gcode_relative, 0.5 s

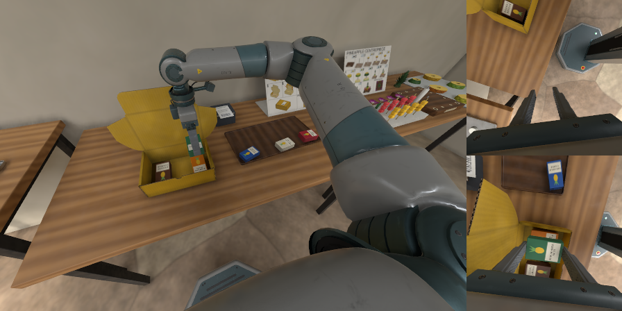R 577 -66 152, 0 0 -100, -100 7 0, 88. L 368 347 261, 0 0 -100, -91 -41 0, 45. Base. Head -23 47. Camera 128 -30 551, 62 -27 -74, -39 -92 0

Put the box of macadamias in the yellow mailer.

T1 G91 G1 X4.8 Y51.2 Z-56.3 A0.1 B0.2 C-0.8 S82.8
T2 G91 G1 X0.0 Y0.4 Z-0.1
